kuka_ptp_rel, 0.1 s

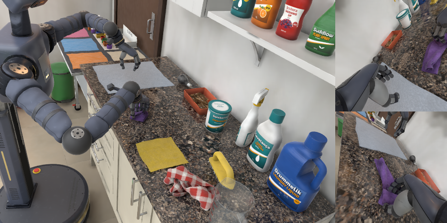R joints 66 43 -66 106 80 -62 -9, 520 -79 756, 2 5 -100, 41 91 5, 38, tips 15 19 124, 21 71 126, 4 72 125, -13 72 121, -28 76 109. L joints 93 64 -82 127 67 -76 56, 489 215 847, 0 0 -100, -99 16 0, 45, tips 15 -17 124, 21 -76 125, 4 -77 125, -13 -77 122, -28 -78 109. Torso joints 674. Base. Camera 434 -1147 1509, 18 81 -56, 98 -13 12

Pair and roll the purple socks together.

R: PTP_REL {A1 -0.38, A2 0.32, A3 0.21, A4 0.29, A5 -0.07, A6 0.68, A7 -0.22}
R: GRIP(29.8)
R: SET_thumb({thumb_x 0.0, thumb_y 2.0, thumb_z 0.0})
R: SET_index({index_x 0.0, index_y -2.2, index_z 0.0})
R: SET_middle({middle_x 0.0, middle_y -1.6, middle_z 0.0})
R: SET_little({little_x 0.0, little_y -1.4, little_z 0.0})
L: GRIP(44.4)
